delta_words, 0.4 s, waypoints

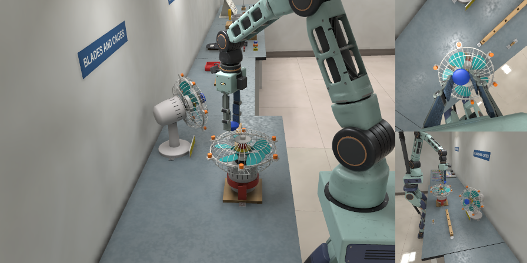R 80 575 1171, -1 100 1, 59 0 81, 46. Base. Camera 863, -3 46 89, 100 6 0

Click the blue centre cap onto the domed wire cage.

R right 36 down 17 near 10 tipright 1 close 10 B500500500
